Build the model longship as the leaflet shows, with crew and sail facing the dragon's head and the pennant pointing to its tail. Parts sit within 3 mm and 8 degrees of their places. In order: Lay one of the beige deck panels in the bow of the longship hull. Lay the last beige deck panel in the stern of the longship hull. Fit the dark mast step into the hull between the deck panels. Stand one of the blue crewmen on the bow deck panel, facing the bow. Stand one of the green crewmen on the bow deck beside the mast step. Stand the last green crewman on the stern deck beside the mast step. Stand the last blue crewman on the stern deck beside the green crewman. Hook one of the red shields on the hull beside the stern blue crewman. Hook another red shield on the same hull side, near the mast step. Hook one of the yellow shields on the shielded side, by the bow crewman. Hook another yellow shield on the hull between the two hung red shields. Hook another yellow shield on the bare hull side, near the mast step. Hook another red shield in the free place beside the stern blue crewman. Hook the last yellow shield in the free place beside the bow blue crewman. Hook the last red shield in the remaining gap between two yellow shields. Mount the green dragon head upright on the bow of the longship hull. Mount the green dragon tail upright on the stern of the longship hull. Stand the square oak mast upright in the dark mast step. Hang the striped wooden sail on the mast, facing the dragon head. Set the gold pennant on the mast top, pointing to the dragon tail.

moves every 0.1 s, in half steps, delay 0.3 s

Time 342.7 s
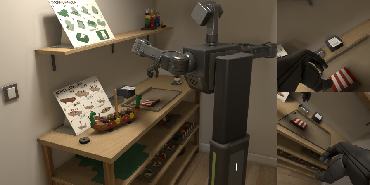C518 R620618727500600499429500570025t512521605i519558606m505558606r492534555l482533550e704573677 L522623731512597522587500451028t513481605i520440605m505440605r492466555l482467551e500556647

hold
L499516497
L499538497
L499566497
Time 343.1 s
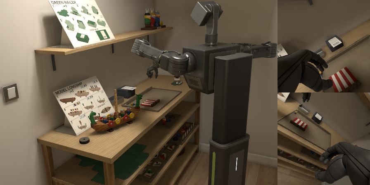C518 R620618727500600499429500570025t512521605i519558606m505558606r492534555l482533550e704573677 L522623731512597522587500451028t513481605i520440605m505440605r492466555l482467551e500557648

L498588499
L500610500
L500622500
L501622498
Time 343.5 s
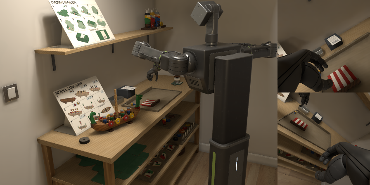C518 R620618727500600499429500570025t512521605i519558606m505558606r492534555l482533550e704573677 L522632731512597522587500451028t513481605i520440605m505440605r492466555l482467551e500563649

L501614498
L499596497
L499580497e517578497
L499560497
